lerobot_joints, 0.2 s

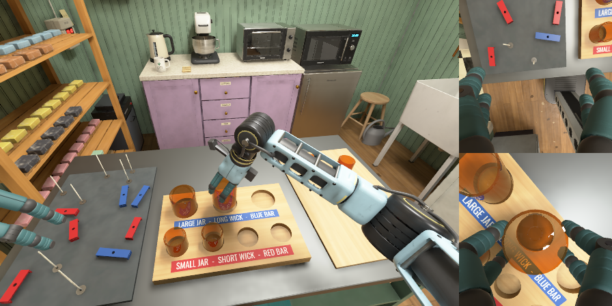R joints 66 19 -60 86 -116 88 -88, 547 -6 104, 20 29 -94, 82 -57 0, 57, tips 19 -37 131, 19 36 131, -19 36 131, -19 -37 131. L joints 152 92 -114 136 -72 109 -43, 322 321 266, 21 0 -98, 0 -100 0, 112, tips 19 66 131, 19 -66 131, -19 -66 131, -19 66 131. Torso joints 715. Base. Camera 140 -2 547, 78 -3 -62, -4 -100 0
{"right_j1.pos": 66.2, "right_j2.pos": 18.9, "right_j3.pos": -60.3, "right_j4.pos": 86.0, "right_j5.pos": -115.9, "right_j6.pos": 87.7, "right_j7.pos": -88.5, "right_grip.pos": 51, "right_thumb_x.pos": 19.2, "right_thumb_y.pos": -36.9, "right_thumb_z.pos": 130.6, "right_index_x.pos": 18.6, "right_index_y.pos": 36.2, "right_index_z.pos": 130.8, "right_middle_x.pos": -18.6, "right_middle_y.pos": 35.7, "right_middle_z.pos": 130.8, "right_ring_x.pos": -18.6, "right_ring_y.pos": -36.9, "right_ring_z.pos": 131.0, "left_j1.pos": 152.2, "left_j2.pos": 92.2, "left_j3.pos": -113.8, "left_j4.pos": 136.1, "left_j5.pos": -71.6, "left_j6.pos": 109.0, "left_j7.pos": -42.8, "left_grip.pos": 100, "left_thumb_x.pos": 18.6, "left_thumb_y.pos": 66.1, "left_thumb_z.pos": 131.0, "left_index_x.pos": 18.6, "left_index_y.pos": -66.1, "left_index_z.pos": 131.0, "left_middle_x.pos": -18.6, "left_middle_y.pos": -66.1, "left_middle_z.pos": 131.0, "left_ring_x.pos": -18.6, "left_ring_y.pos": 66.1, "left_ring_z.pos": 131.0, "t1.pos": 715.3, "forward.pos": 0.0, "left.pos": 0.0, "turn_left.pos": 0.0}

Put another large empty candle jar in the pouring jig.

{"right_j1.pos": 65.6, "right_j2.pos": 19.3, "right_j3.pos": -60.4, "right_j4.pos": 86.1, "right_j5.pos": -116.1, "right_j6.pos": 87.2, "right_j7.pos": -88.7, "right_grip.pos": 38, "right_thumb_x.pos": 18.5, "right_thumb_y.pos": -19.9, "right_thumb_z.pos": 128.4, "right_index_x.pos": 18.6, "right_index_y.pos": 7.8, "right_index_z.pos": 123.8, "right_middle_x.pos": -18.6, "right_middle_y.pos": 8.2, "right_middle_z.pos": 123.9, "right_ring_x.pos": -18.6, "right_ring_y.pos": -8.4, "right_ring_z.pos": 124.0, "left_j1.pos": 152.2, "left_j2.pos": 92.2, "left_j3.pos": -113.8, "left_j4.pos": 136.1, "left_j5.pos": -71.6, "left_j6.pos": 109.0, "left_j7.pos": -42.8, "left_grip.pos": 100, "left_thumb_x.pos": 18.6, "left_thumb_y.pos": 66.1, "left_thumb_z.pos": 131.0, "left_index_x.pos": 18.6, "left_index_y.pos": -66.1, "left_index_z.pos": 131.0, "left_middle_x.pos": -18.6, "left_middle_y.pos": -66.1, "left_middle_z.pos": 131.0, "left_ring_x.pos": -18.6, "left_ring_y.pos": 66.1, "left_ring_z.pos": 131.0, "t1.pos": 715.3, "forward.pos": -0.2, "left.pos": 0.2, "turn_left.pos": 0.0}
